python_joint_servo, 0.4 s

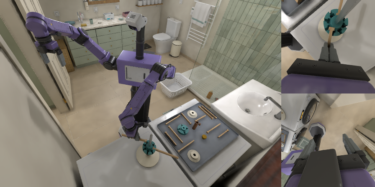R joints 169 37 27 63 68 159 114, 432 -414 580, 0 0 -100, 0 -100 0, 94. L joints 129 -13 19 72 -5 -78 -35, 573 113 185, 0 32 -95, 100 -4 -1, 7. Torso joints 824. Base. Camera 996 195 1022, -70 -13 -70, -22 98 4
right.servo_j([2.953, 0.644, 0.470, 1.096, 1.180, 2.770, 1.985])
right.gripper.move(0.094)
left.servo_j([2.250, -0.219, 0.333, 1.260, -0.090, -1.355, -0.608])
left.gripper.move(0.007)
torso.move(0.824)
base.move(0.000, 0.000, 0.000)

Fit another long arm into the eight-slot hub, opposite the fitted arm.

left.servo_j([2.228, -0.214, 0.344, 1.242, -0.130, -1.318, -0.677])
left.gripper.move(0.000)
